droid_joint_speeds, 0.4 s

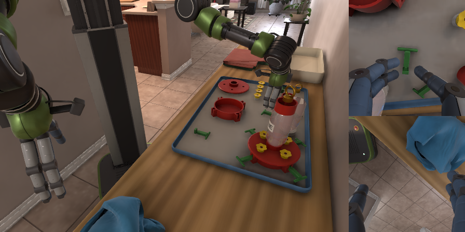R joints -7 58 17 5 -115 7, 667 -143 214, 0 0 -100, 100 0 0, 126, tips 0 -75 146, 12 74 147, -12 74 147. L joints 34 24 52 -41 -77 -83, 471 571 60, 0 0 -100, -51 86 0, 24, tips 0 21 145, 12 -20 146, -12 -20 146. Torso joints 838. Base. Camera 1016 -7 510, -78 25 -57, 33 94 -5

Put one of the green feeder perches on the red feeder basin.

[0.00, 0.01, -0.03, 0.00, 0.01, 0.00, 0.00, 0.000, 0.000, 0.000, 0.000, 0.000, 0.000, 0.000, 0.000, 0.000, 0.00, 0.07, -0.25, -0.03, 0.13, 0.12, 0.81, 0.000, 0.000, 0.000, 0.000, 0.000, 0.000, 0.000, 0.000, 0.000, 0.000, 0.000, 0.000, 0.000]
